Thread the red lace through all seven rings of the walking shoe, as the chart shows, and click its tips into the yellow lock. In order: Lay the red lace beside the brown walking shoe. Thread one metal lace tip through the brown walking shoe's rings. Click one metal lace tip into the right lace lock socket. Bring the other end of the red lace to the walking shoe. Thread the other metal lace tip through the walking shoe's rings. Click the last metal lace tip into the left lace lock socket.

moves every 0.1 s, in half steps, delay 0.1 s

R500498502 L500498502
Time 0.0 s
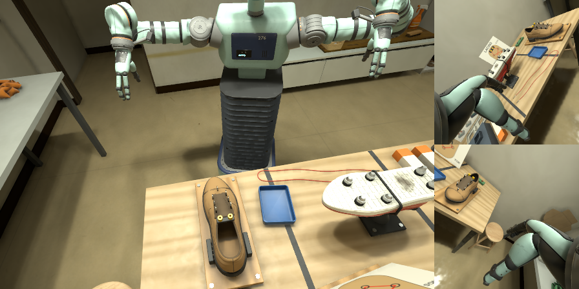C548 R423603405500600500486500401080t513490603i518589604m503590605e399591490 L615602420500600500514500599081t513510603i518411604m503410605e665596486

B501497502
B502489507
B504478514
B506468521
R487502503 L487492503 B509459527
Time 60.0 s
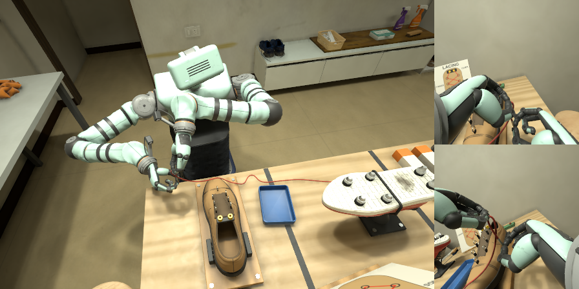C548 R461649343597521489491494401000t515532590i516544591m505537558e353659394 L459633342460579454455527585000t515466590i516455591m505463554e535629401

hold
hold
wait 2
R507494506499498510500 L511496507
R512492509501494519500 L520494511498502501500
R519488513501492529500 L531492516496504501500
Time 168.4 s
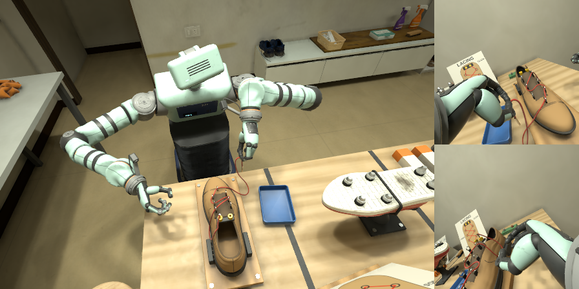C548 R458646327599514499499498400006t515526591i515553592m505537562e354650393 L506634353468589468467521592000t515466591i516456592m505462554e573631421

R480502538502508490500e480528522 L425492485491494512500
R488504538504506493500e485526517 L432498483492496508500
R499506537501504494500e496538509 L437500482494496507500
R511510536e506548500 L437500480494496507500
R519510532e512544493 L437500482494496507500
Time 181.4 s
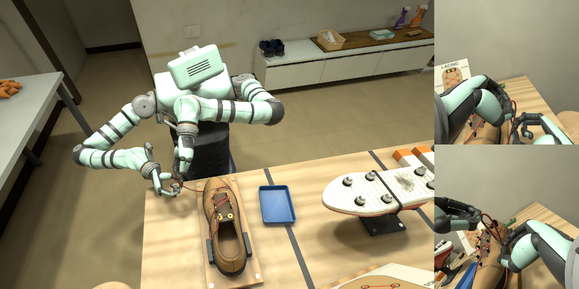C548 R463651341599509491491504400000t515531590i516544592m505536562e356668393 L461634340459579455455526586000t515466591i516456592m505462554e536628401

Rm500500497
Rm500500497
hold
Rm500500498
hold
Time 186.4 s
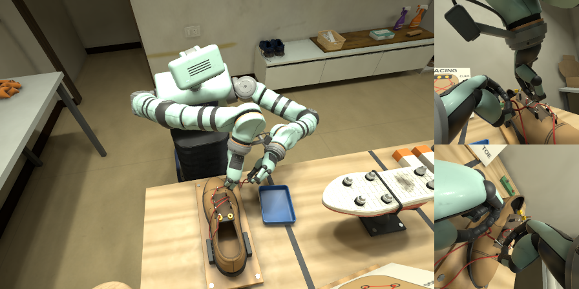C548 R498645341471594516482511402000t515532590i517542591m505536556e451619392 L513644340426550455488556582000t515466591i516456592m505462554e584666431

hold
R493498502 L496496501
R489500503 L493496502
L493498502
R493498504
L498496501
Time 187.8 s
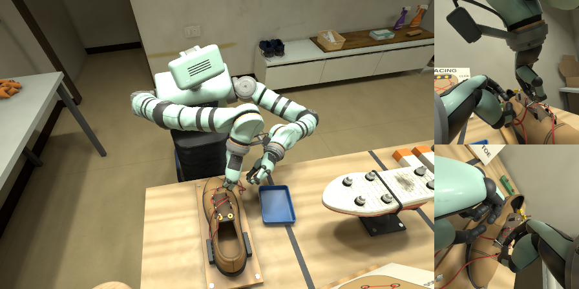C548 R497646340471594516482511402000t515532590i517542591m505536556e449619391 L512644339426550455488556582002t515472591i515450591m505464557e583667431

Lm500500504
hold
hold
hold
hold
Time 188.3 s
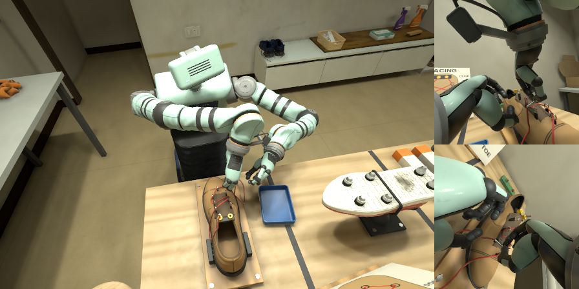C548 R497646340471594516482511402000t515532590i517542591m505536556e449619391 L512644339426550455488556582010t515477590i515445591m505464562e583667431

L502494507
L507488512
L496494509
L477506502
L465512499
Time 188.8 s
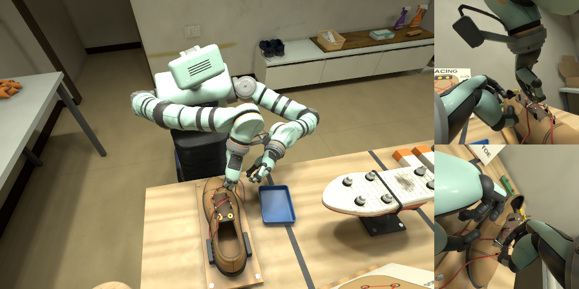C548 R497646341471594516482511402000t515532590i517542591m505536556e449619391 L512644341426550455488556582010t515477590i515444591m505464562e584666432

L461514498499502498500
L473508499
L489500501500500500500
hold
hold
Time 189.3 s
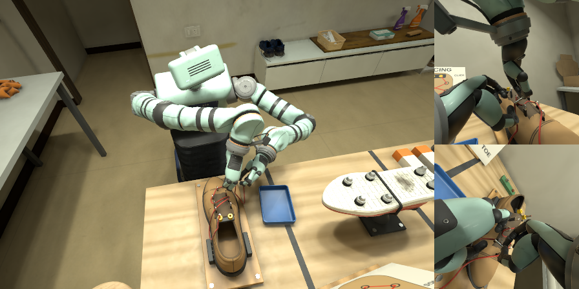C548 R497646340471594516482511402000t515532590i517542591m505536556e449619391 L506647340426551455489557582010t515477590i515444591m505464562e580670428

hold
Le504488501
L496498501e515456508
L495496503e520430511
Le519426513
Le512432509
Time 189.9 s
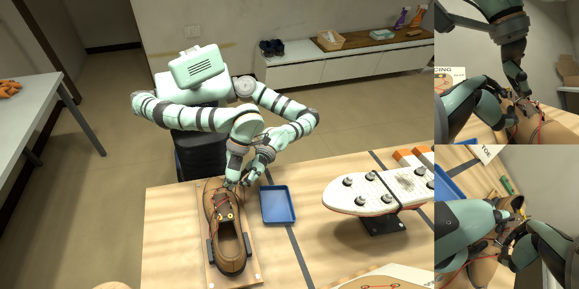C548 R497646340471594516482511402000t515532590i517542591m505536556e449619391 L506647340426550455489557582010t515477590i515444591m505464562e583661430

Le506438508
Le502442507
Le499450504
hold
hold
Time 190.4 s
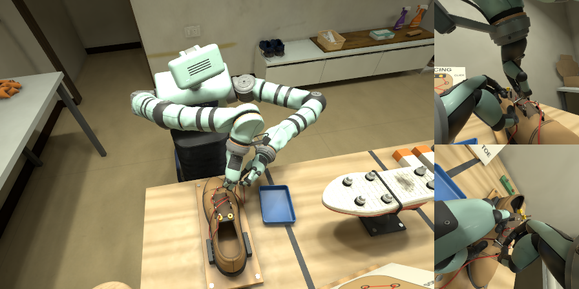C548 R497646340471594516482511402000t515532590i517542591m505536556e449619391 L506647340426550455489557582010t515477590i515444591m505464562e585645433

hold
L490500499499508512500t500496500i500504500
L480502497497516526500t500495500
L478504496496518532500i500504500
L478502496496516530500i500505500
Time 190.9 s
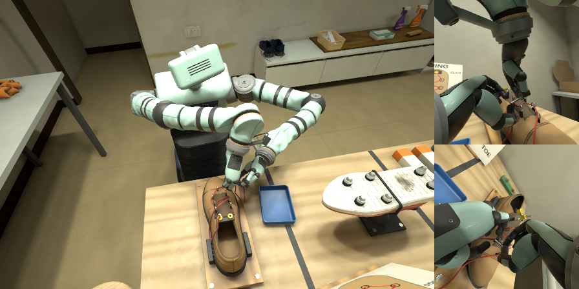C548 R497646340471594516482511402000t515532590i517542591m505536556e449619391 L504647340419543459488556582006t515474590i515447591m505464562e585650431

L486500498497510520500
Lt500499500i501505500
Lt500499500i501505500
Lt500497500i501505500
Lt500496500i499500500
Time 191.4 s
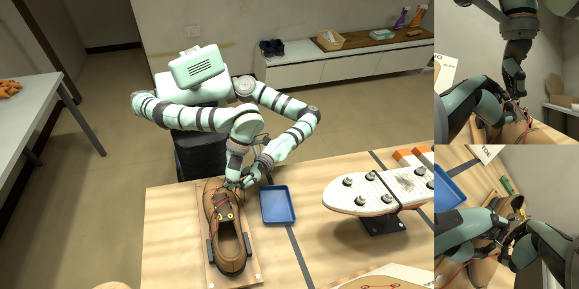C548 R497646340471594516482511402000t515532590i517542591m505536556e449619391 L501647339411529465487556582000t515471590i516453592m505464562e583660429

Lt500496500i500499500
Lt500498500
Lt500500499i501504499
Lt500499499i500505498m500500498
L498496501t500498498i500505498m500500497
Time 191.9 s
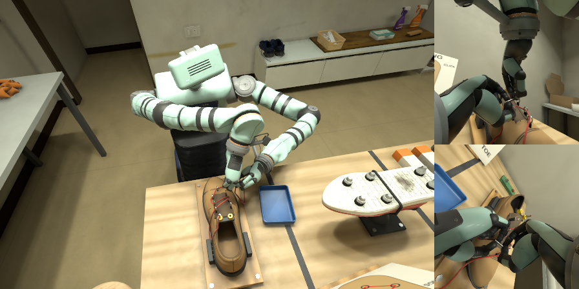C548 R497646340471594516482511402000t514532590i517542591m505536556e449619391 L501648339411529465487556582000t515468591i516453592m505464562e583660429

hold
Lm500500497
hold
Lm500500498
Rt500501500i500499500 Lm500500498
Rt500499500i500501500
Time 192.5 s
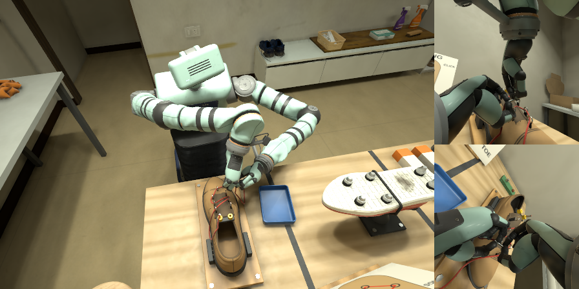C548 R497646340471594516482511402000t514532590i517542591m505536556e449619391 L501647339411529465487556582000t515468590i516455592m505464557e583660429

Rt500498500i500502500
Rt500497500i500503500
Rt500497500i500503500
Rt500494500i499509500m500500502
Rt500496500m500500504
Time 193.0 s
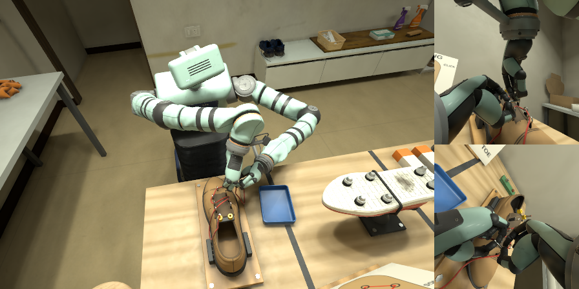C548 R497646340471594516482511402000t514529590i516545591m505536556e449619391 L501648339411529465487556582000t514468590i516456591m506464556e583660429

Rt500498500m500500505
Ri499502500
Rm500500502
Rm500500501
R497492503499500498500
R498482501495498495500
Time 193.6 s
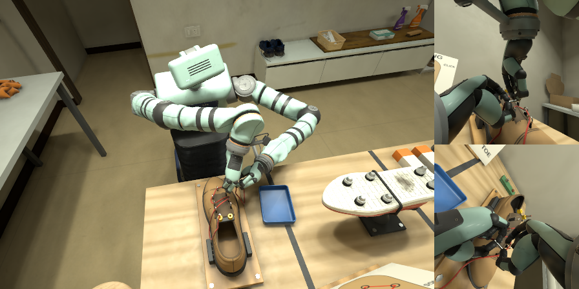C548 R497646340471594516482511402006t514526590i515553591m505536562e449619391 L501648339411529465487556582000t514468590i516456591m506464556e583660429

R494480499491494485500 L499502498503490495500
R488490499483488471500e416500449 L503512486509472482500e496482493
R480502497477484461500e386512438 L503520482510464476500e493476486
R476504498476482457500 L500522485507470479500e489492485
R478506496477480455500 L498518491505482487500
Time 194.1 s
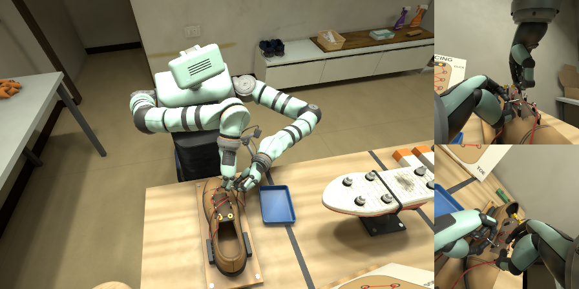C548 R496644339489599501491500400006t514526590i515553591m505536562e432617383 L502651336422540453479554582000t514468590i516456591m506464556e582657428

R480506497475480454500
R480508497474482456500 L498500501500498498500
R480508497474482456500
R480512497477482459500
R486518498485486469500
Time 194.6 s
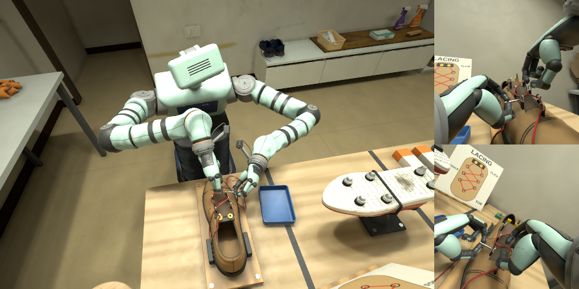C548 R492646337533592478505475403006t514526590i515553591m505536562e404629374 L503654334428546448475553581000t514468590i516456591m506464556e581657426

R492518500490492481500
R496510501
hold
hold
hold
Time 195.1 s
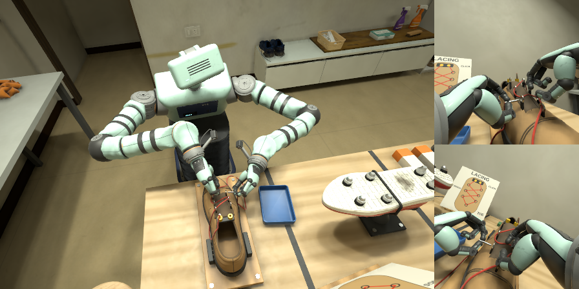C548 R491650336548584473507466406006t514526590i515553591m505536562e395637373 L502654334428546448475553581000t514468590i516456591m506464556e581657426

hold
hold
R502496500
R504494501
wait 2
R504504501498498500500 L493496502500496502500
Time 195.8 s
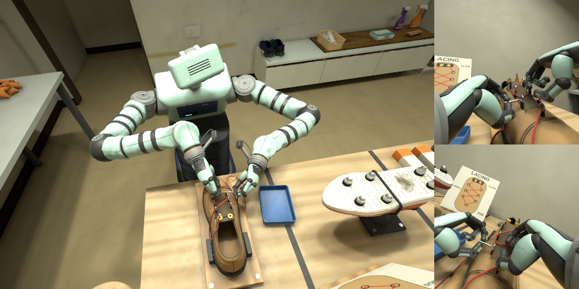C548 R492649336548584474507467406006t514526590i515553591m505536562e396637373 L502654334428546448475553581000t514468590i516456591m506464556e581657426

R508508500 L489494501501494504500
R508508500 L485494500
R506508500 L483494502
R504506499 L483494502
R504504499 L483492502
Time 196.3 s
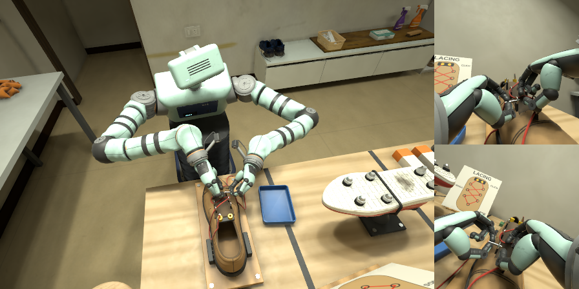C548 R494652335548583473507466406006t514526590i515553591m505536562e397639373 L499654334429545446472552581000t514468590i516456591m506464556e579659424

R504502501
hold
hold
hold
hold
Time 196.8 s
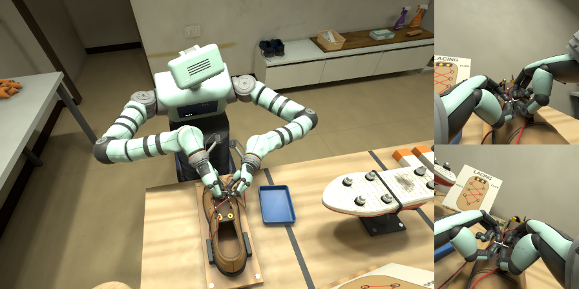C548 R495653335548583473507466406006t514526590i515553591m505536562e398639372 L498653334429545446472552581000t514468590i516456591m506464556e578659423

hold
hold
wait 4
Ri500499500
Rt500504500i500496500
hold
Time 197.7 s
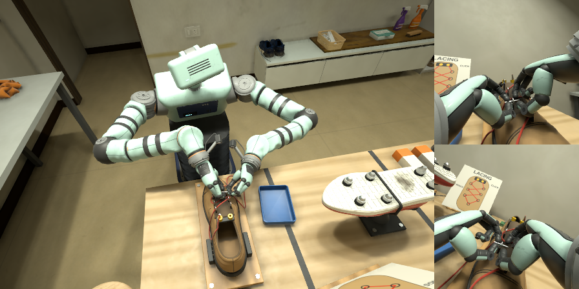C548 R494653335548583473507466406005t514526590i515552591m505536562e398639372 L498653334429545446472552581000t514468590i516456591m506464556e578659423

Rt500504500i500495500
Rt500503500i500495500
Ri500495500
Rt500503500i500495500
Rt500503500i500499500
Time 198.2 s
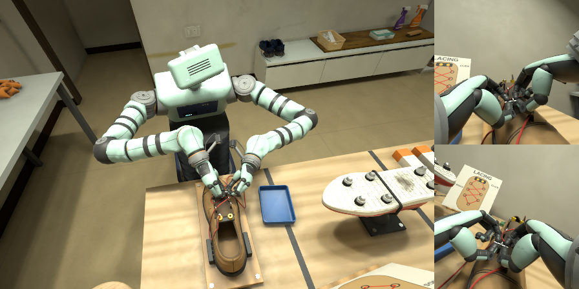C548 R494653335548583473507466406000t514531590i516546592m505536562e398639372 L498653334429545446472552581000t514468590i516456591m506464556e578659423

Rt500499500
Rt501501499i501497498
Rt501501498i501496497m500500498
Rt501502499i501496498m500500497
Rt500502499
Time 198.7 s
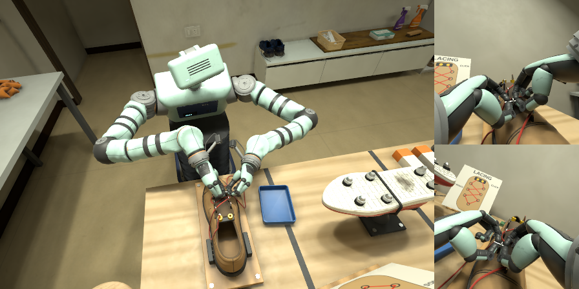C548 R494653335548583473507466406000t515532590i516545591m505536561e398639372 L498653334429545446472552581000t514468590i516456591m506464556e578659423

Rm500500497
hold
Rm500500498 Lm500499500
Rm500501498 Lt501499499i500501499
Lt500504501i499495500m500500502
Lt500508502i499490500m500502504
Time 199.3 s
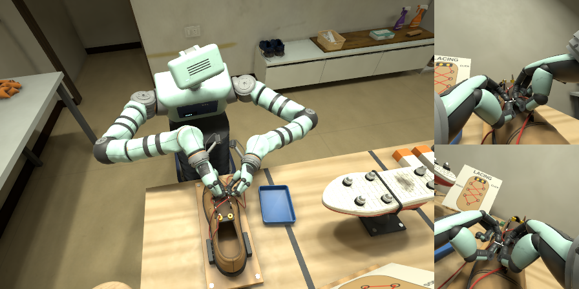C548 R494653335548583473507466406000t515532590i516545591m505537556e398639372 L498653334429545446472552581000t514469590i516455591m506463556e578659423

Lt500508502i499489500m500502504
Lt500507501m500501503
Lt500503499m500499503
hold
hold
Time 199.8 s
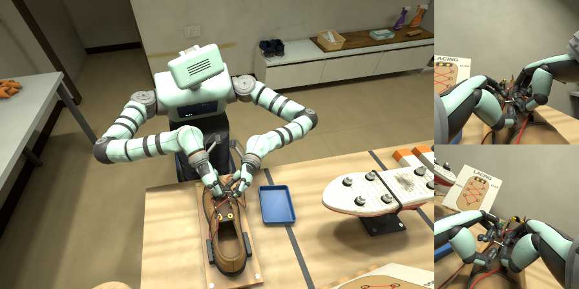C548 R494653335548583473507466406000t515532590i516544591m505537556e398639372 L498653334429545446472552581011t514477591i515444591m506464561e578659423

hold
hold
R489494501 L505494505
R478490498 L510490509
R471478493 L509486513
R463466482 L509482513
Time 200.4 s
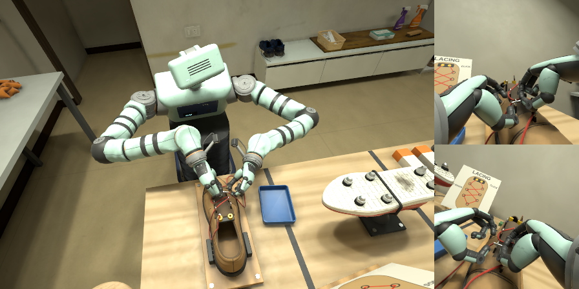C548 R492652334548583473507466406000t517532590i516544591m505537556e396639373 L499652335429545446472552581011t514477590i515444591m506464562e579659424

R452458471500498500500i500498499 L508476508
R438458459498498501500 L508472508
R428460452495496503500 L506478508
R424462451495496505500
R445472465t500502499
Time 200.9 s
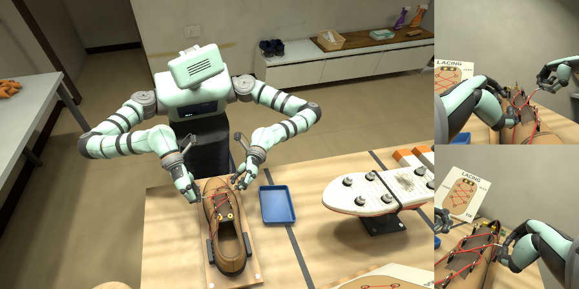C548 R476642324547584473510464407000t515532590i516544591m505537556e385637376 L502647337429545446472552581011t514477590i515444591m506464562e582654427

R479486486
hold
hold
hold
hold
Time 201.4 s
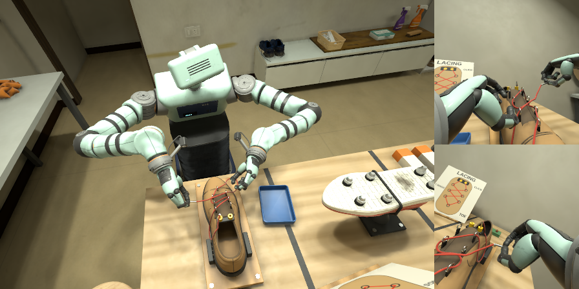C548 R471639320547584472511463408000t515532590i516544591m505537556e381636377 L502647337429545446472552581011t514477590i515444591m506464562e582654427

hold
hold
R464482480498498501500 L496490499502498492500
R430468457497496503500 L492486498503494486500
R418464448497496503500 L490484498506494485500
R418462448495498505500 L493486496506494483500e489462487
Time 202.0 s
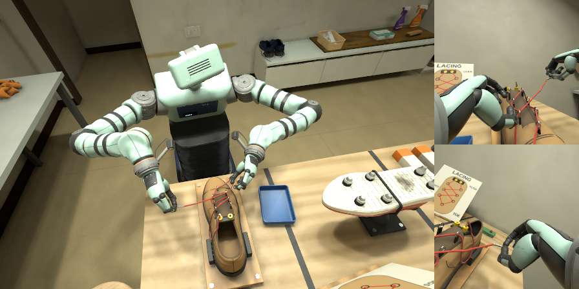C548 R461635314546584472513462408000t515532590i516544591m505537556e377636379 L501646336433551445473552581011t514477590i515444591m506464562e581651425

R420462449495498505500 L495486497506494483500e487464486
R422462449495496503500 L495486497506494485500e485470486
R422462449495496503500 L495486497506494485500
R422462449495498505500 L492484498504494485500
R424462450495498505500 L493484496504494485500
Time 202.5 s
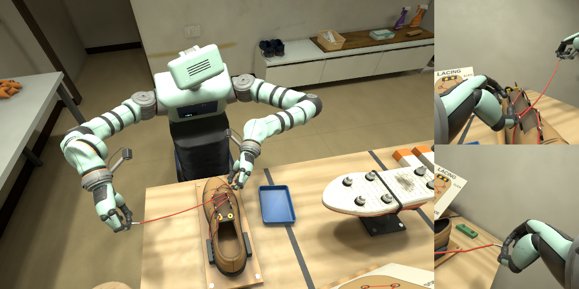C548 R439626299544585470518459410000t515532590i516544591m505537556e372635382 L500643335445563445476551582011t514477590i515444591m506464562e578641423

R428464451495498505500 L495486497506494483500
R442468460 L495486497506494483500
R457476474 L492486498506494485500
R478484488 L492484498504494485500
R501496502500502500500 L495486497504494485500
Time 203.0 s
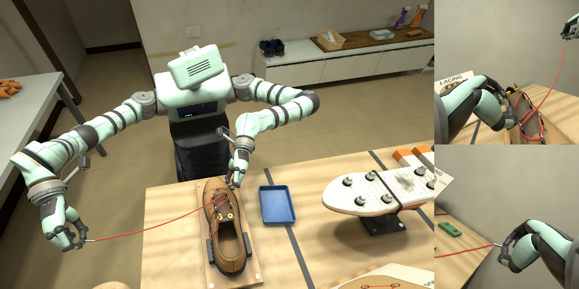C548 R423618288543585469520458412000t515532590i516544591m505537556e378631380 L498641333457572446479550584011t514477590i515444591m506464562e573635419

R535512525502500492500 L495486497506494485500
R565530546502496484500e467528508 L495486497506494485500
R577538553503496480500 L496490499
R579540555505496479500
R581540556507494479500
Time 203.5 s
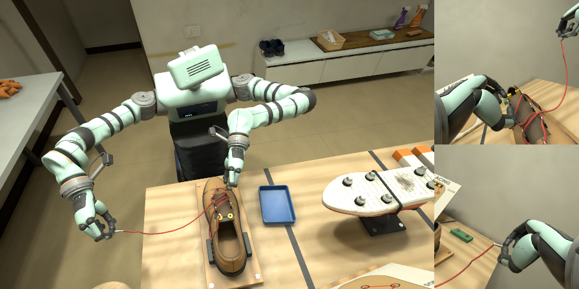C548 R436625296552580471517457411000t515532590i516544591m505537556e372635382 L497639332469579448482549585011t514477590i515444591m506464562e567629416

R581538554507494481500
R581538554505494481500
R581540556505494479500
R581540556505494479500
R579538553505494481500
